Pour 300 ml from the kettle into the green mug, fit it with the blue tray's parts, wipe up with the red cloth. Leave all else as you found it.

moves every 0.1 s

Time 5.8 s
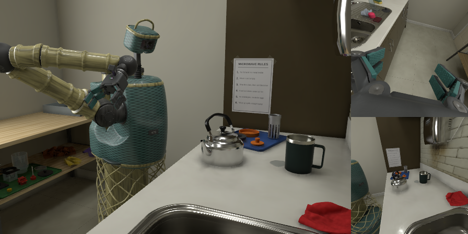C512 R430548510468558425410507544112e330505536

hold
R504500500500499500500
R510501500500498500500
R521502499501495501500
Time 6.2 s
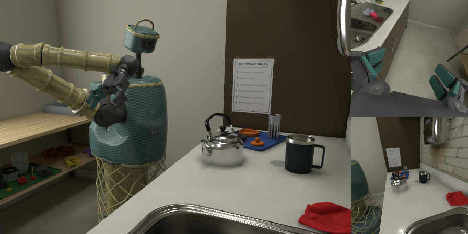C512 R433548510469558424410507542112e332503536

R533503498502492501500
R543504497502490501500e531480492
R550505496502488501500e536481489
R554506495502486501500e539482489
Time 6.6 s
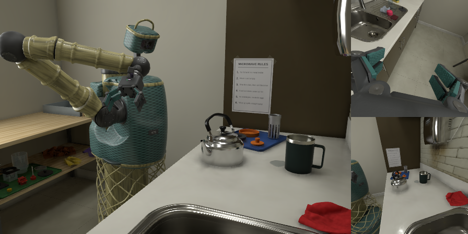C512 R452550509480560422404504528112e345495533

R555505496503486501500e538484490
R555505497503486501500e538488490
R555505496502486501500e537491489
R555505495502486501500e536493489
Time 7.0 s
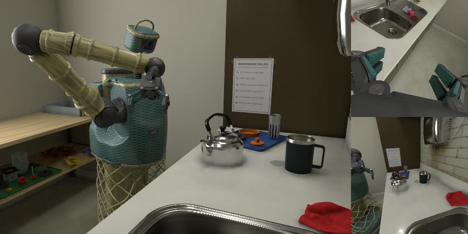C512 R476553507494562422400500508112e363488528

R555505496503486501500e535495488
R555504496503486500500e534497489
R554505496502486500500e533499489
R554505496502486501500e533501489
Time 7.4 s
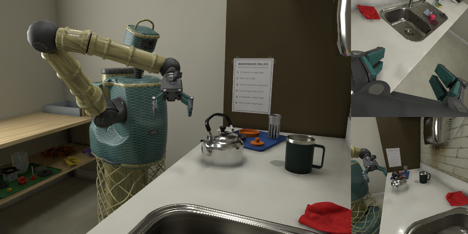C512 R499555505507565425401498489112e380486524

R555505496503486501500e533503489
R555505496503485500500e533504490
R554504496502486500500e532505490
R554504496502486501500e533507490
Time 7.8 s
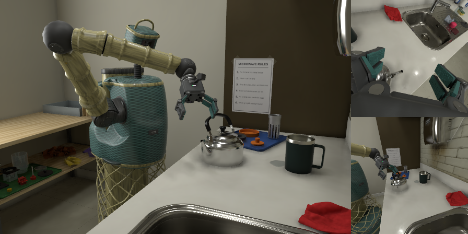C512 R522557504520569430405497469112e395487520

R555505496502486501500e533509490
R554505495502486500500e533510490
R553505495503486500500e532511490
R554505496503486501500e533512491
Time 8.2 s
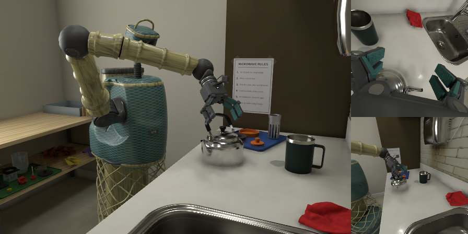C512 R546560502532572439413497450112e411491516

R554505496502486501500e534514492
R554504496502486500500e534515492
R554504496502486500500e534516493
R554505496502486500500e535518494
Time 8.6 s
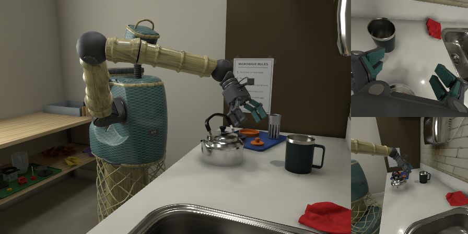C512 R570562501542575449425497434112e426497513

R554506496502486500500e536521494
R553506495503487501500e537522494
R552507495503487501500e538524495
R550508496502487500500e536525497
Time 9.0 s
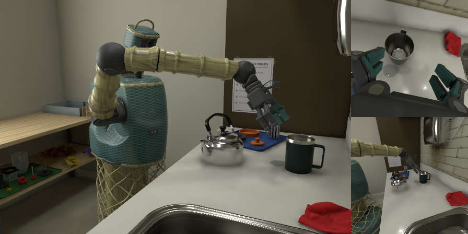C512 R590565499548578460438498422112e443506511

R544508497501488500500e532524498
R532506497501491500500
R521503498501495499500
R511502499500497499500
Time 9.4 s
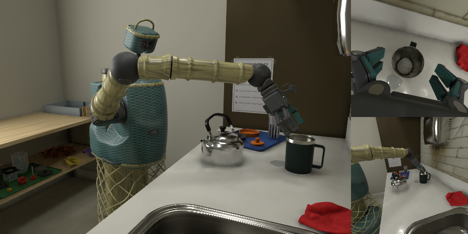C512 R606568499552579469449500414112e455514511

R504500499
hold
hold
hold
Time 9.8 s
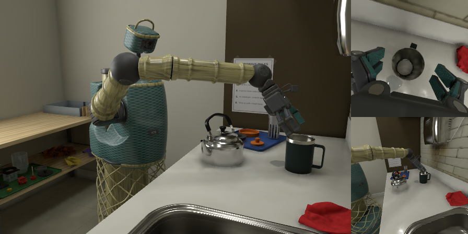C512 R606568498553579469450500414112e456515511

R501503500
R502507499
R504515498
R506522497e507512497
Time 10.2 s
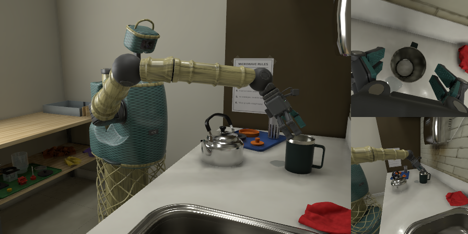C512 R607573498553579469450500414112e457516511

R507525496e508515496
R507524496e508513497
R505520497
R504515499
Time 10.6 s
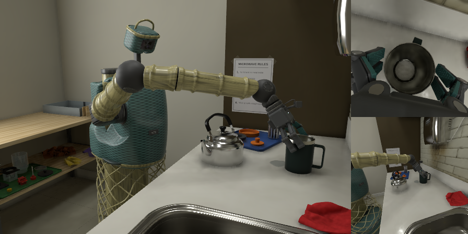C512 R610582496553579469450500414112e460522510

R503509499
R501505499
hold
hold
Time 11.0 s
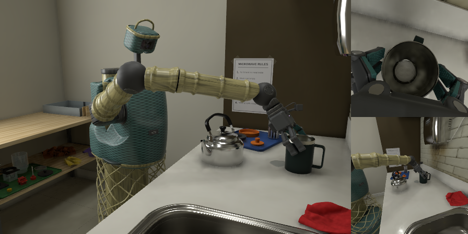C512 R610584496553579469450500414112e461523510

R500500500500500500460
R500500500500500500460
R500500500500500500460
R500500501500500500460
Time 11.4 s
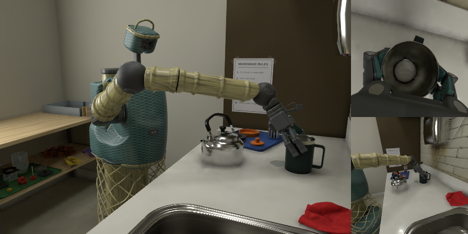C512 R610584496553579469450500414091e461523510

R500500501500500500490
R500500500500500500490
R500500500500500500490
hold
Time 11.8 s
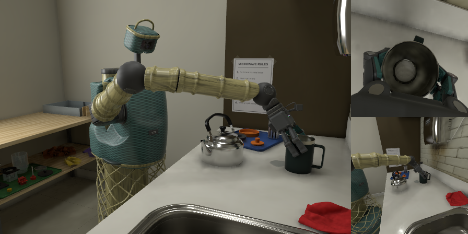C512 R610584496553579469450500414091e461523510

hold
hold
hold
R499497500
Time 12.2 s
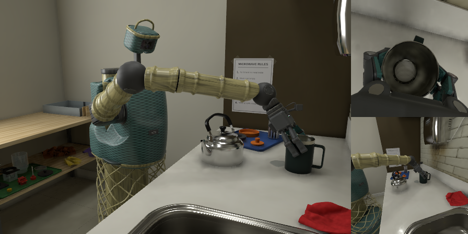C512 R610584496553579469450500414091e461523510

R497494500
R489490498500501500500
R479489497500502500500e480492494
R467490495500503500500e470491491
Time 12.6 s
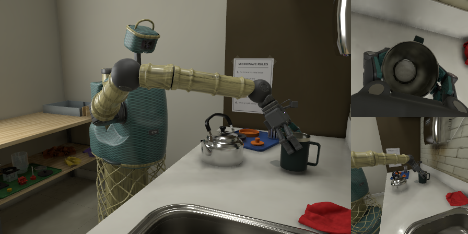C512 R606582495552579468448500414091e456520509

R459493493500504500500e463488491
R454495493500504500500e459488491
R453496493500504500500e458489492
R455498493501504500500e460492493
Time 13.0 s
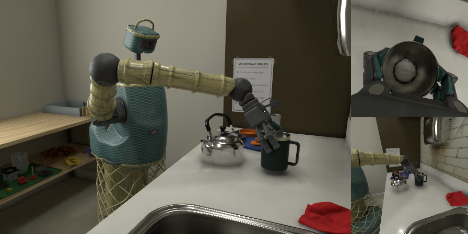C512 R584580491551579464443500418091e439515505

R460500494500504501500e464494494
R470503496500503501500
R480507497
R489510498
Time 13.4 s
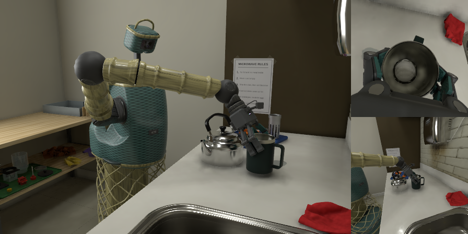C512 R573582489549579463440500420091e427514502

R496510499
R500507501
R501504502
R500502501500501500500
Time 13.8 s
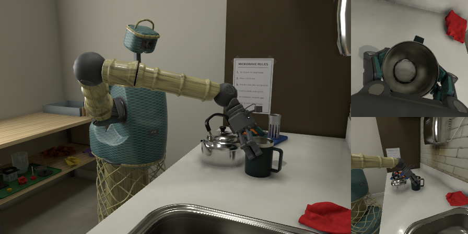C512 R572585489549579463440500420091e426515502

hold
R500502500500500500500
hold
R500499500
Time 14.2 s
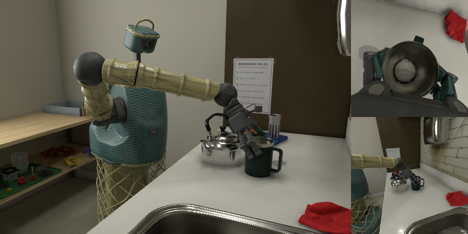C512 R572585489549579463439500420091e426515502

hold
hold
hold
R500500501500500500521
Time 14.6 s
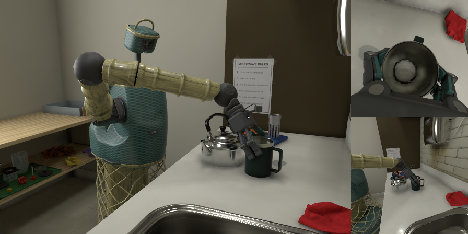C512 R572585489549579463440500420092e426514502

hold
hold
hold
hold
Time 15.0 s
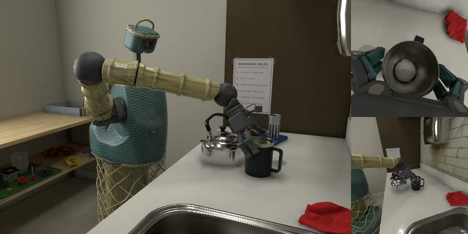C512 R572585489549579463440500420112e426514502

hold
R500495500
R500489501
R499479502
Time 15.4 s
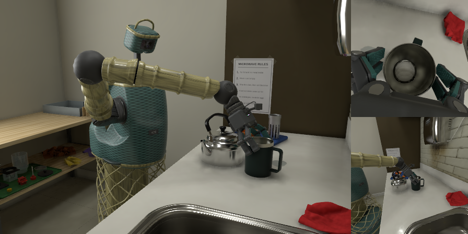C512 R572582489549579463440500420112e426513503

R499471503500501500500e496490505
R498466504500503499500e495488506
R497465506501506498500e496484509
R496467509501511496500e498480512
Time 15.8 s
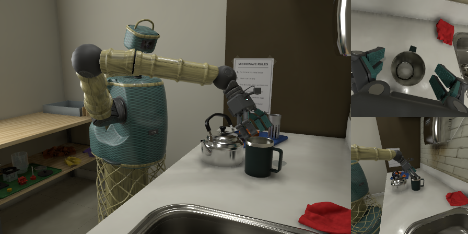C512 R570567491548578460434502425112e424508505

R496469513501514495500e500479514
R496472515501516495500e502478515
R495473515501518494500e504478516
R495473515501518493500
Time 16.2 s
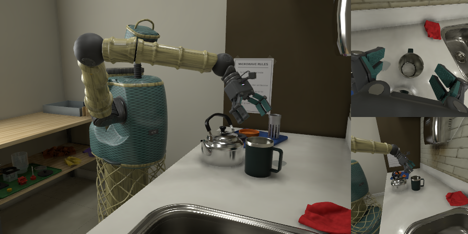C512 R568556496544575451420509441112e424498512

R495474515502518494500
R495476515502518494500
R495477517501518494500e507481518
R494482520501517494500e508483517
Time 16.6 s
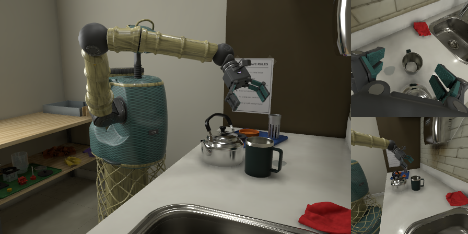C512 R566546503537572442408519465112e426489520

R493487522502517494493e509483518
R492492525502518494500e510483519
R491497528501518494484e511484519
R490500529501518494500e512485519
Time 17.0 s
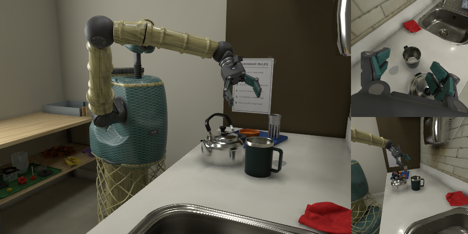C512 R562542515526570434405530494093e430482528

R490501529502518495488e512486519
R490500529502518495500e513486520
R491500530502518494489e513487519
R491501529502518494500e512488519
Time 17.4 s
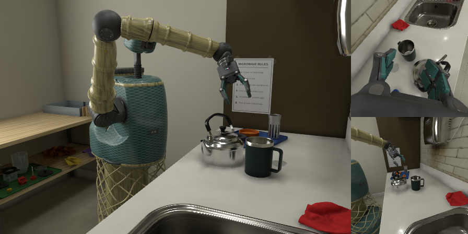C512 R557542528514570430410539521073e435476536

R491503528502518494489e513490519
R491506527502518494500e513492517
R491509527502518494500e514493517
R491513526502517494500e515494515
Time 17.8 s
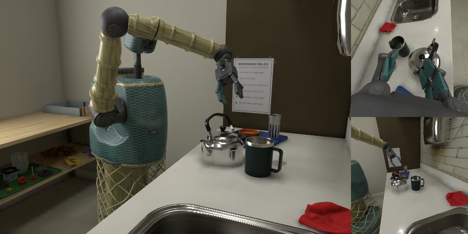C512 R553545539502571430423546545062e440472544

R492515525502517495500e516496514
R493514522502516495500e515497512
R494512519501514496497e512498510
R495509513501510497500
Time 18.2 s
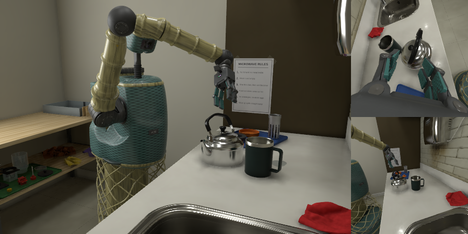C512 R550551548492572432439551561059e446470549

R497505508501506498500
R499502504
hold
R500500500500500500500
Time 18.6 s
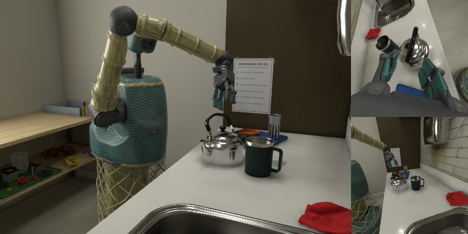C512 R549552550490573432442551563059e448470551

hold
hold
R500502498
R500506494
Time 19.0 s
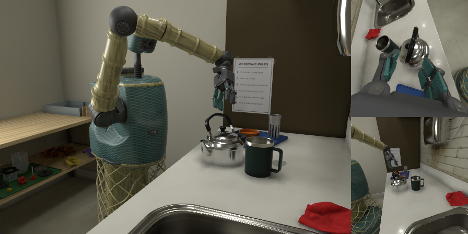C512 R549553549491573432442551563059e448470550

R499512488
R497517483
R496520480e499509486
R496521479e499510485
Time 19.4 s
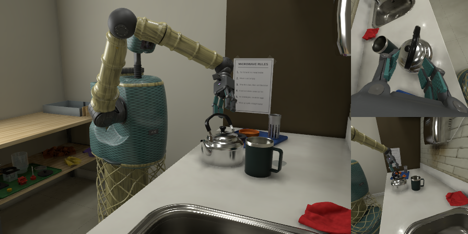C512 R548559542490573432442551563059e447473546

R497519481499501499500e500508488
R498513487
R499508493500500500500
R500504496
